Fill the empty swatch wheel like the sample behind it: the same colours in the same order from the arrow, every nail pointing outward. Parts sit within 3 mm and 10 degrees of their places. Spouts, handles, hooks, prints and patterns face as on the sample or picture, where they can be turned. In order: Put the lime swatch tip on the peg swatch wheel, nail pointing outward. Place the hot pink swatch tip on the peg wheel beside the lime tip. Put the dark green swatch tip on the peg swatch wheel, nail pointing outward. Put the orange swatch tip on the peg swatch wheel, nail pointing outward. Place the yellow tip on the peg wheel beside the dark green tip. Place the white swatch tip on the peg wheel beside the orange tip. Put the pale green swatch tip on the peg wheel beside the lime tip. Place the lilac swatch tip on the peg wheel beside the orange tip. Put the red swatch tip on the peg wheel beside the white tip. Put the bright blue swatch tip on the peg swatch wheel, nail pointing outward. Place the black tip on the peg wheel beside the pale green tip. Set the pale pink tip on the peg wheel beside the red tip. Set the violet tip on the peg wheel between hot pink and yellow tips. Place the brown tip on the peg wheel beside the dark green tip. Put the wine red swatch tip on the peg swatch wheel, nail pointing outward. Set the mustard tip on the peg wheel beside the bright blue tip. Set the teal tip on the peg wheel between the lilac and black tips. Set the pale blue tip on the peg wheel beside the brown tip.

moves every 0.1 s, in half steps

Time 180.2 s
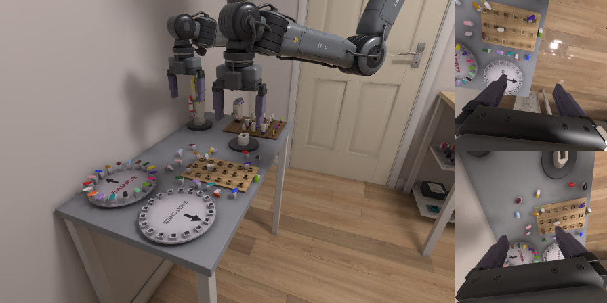C528 R463561459500600500592500461094e510518533 L504557396500600500592500461094e585524428

hold
R500494500 L500494500
R500480500e498482501 L500480500e500482500
R500464500e500464500 L500464500e500464500
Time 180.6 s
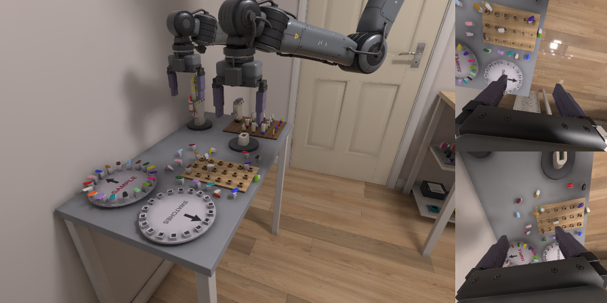C528 R463558459500600500592500461094e510517533 L504554396500600500592500461094e585523428

R500456500e501456502 L498456501e500456500
R500460500e498458501 L500462500e500458500
R500470500e500464500 L500472500e501464502
R500486500 L500488500
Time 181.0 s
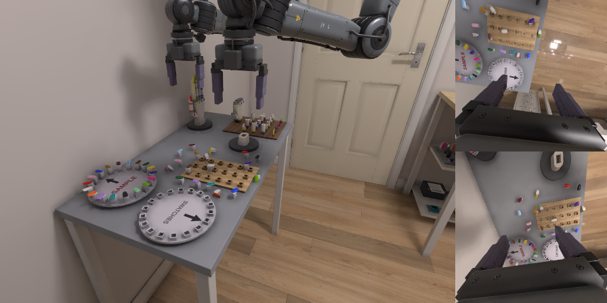C528 R463550459500600500592500461094e510508533 L504546396500600500592500461094e585514428

hold
hold
hold
hold
hold
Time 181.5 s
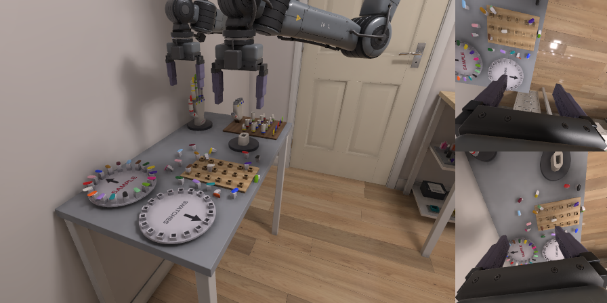C528 R463550459500600500592500461094e510507533 L504547396500600500592500461094e585513428

Le501498491
Le502496480
Le502496476
Le501494477
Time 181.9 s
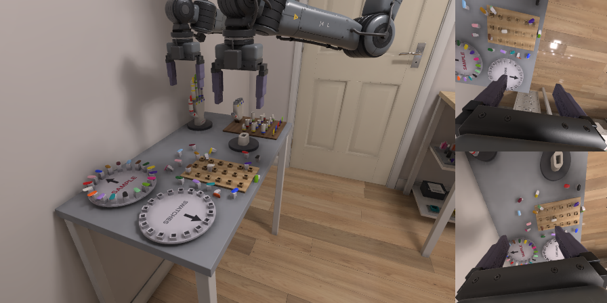C528 R463550459500600500592500461094e510507533 L504547396500600500592500461094e586513425

Le498492475
Le498492475
hold
L502500499
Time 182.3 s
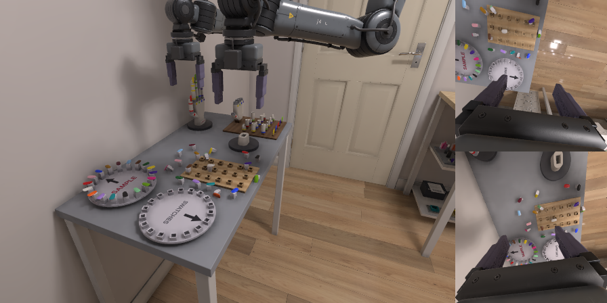C528 R463550459500600500592500461094e510507533 L504547396500600500592500461094e585511420

hold
hold
hold
B503502500
B511508500
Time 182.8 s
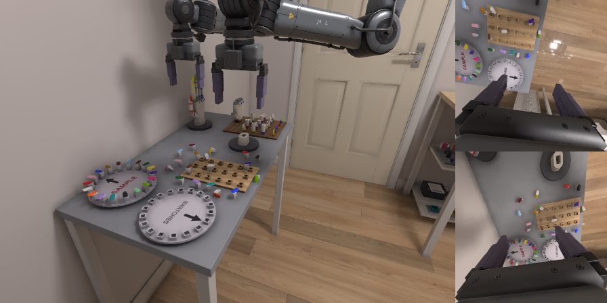C528 R463550459500600500592500461094e510507532 L504547396500600500592500461094e585511420

B521517500
B532526500
B540532500
B544535500
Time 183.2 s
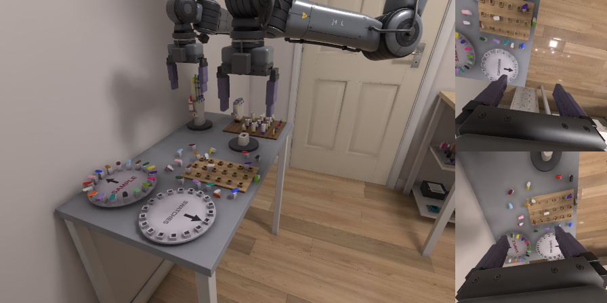C528 R467550443500600500592500461094e515507516 L508547379500600500592500461094e590511404

B545535500
B543534500
B538530500
B531524500
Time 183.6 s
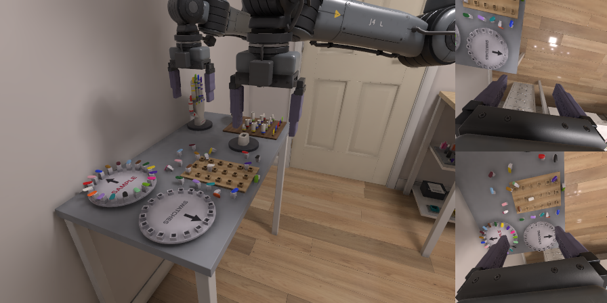C528 R474550418500600500592500461094e521507493 L515546355500600500592500461094e596511380

B521516500
B510508500
hold
hold
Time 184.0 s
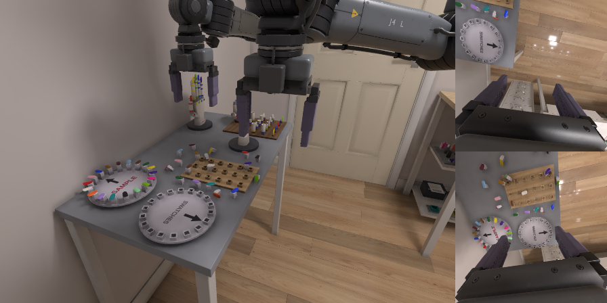C528 R476550411500600500592500461094e523507486 L517547348500600500592500461094e598511373

hold
hold
hold
hold
R509512503500500500460 L515502508
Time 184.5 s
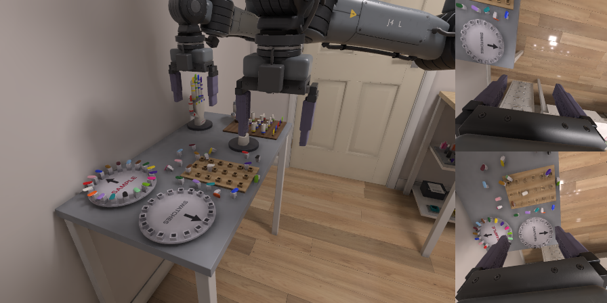C528 R475550412500600500592500461094e523507486 L517547349500600500592500461094e598511373

R523528505500500500460 L537506515
R544554511500502500460 L568514528
R558574514500504500460 L593518538
R570588521500504500460 L611520549
